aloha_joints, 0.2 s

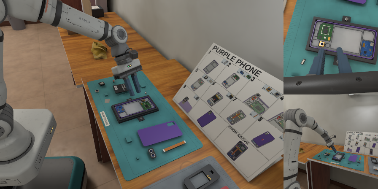R joints -25 14 104 -38 60 96, 568 102 53, 34 -43 -84, -79 -61 0, 23. Torso joints 280. Base. Camera 529 -441 513, 9 75 -66, 100 -7 6
[-0.431, 0.242, 1.821, -0.668, 1.043, 1.676, 0.21, 0.280, 0.000, 0.000, 0.000]

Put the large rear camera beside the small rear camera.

[-0.453, 0.164, 1.923, -0.679, 0.952, 1.581, 0.21, 0.280, 0.000, 0.000, 0.000]
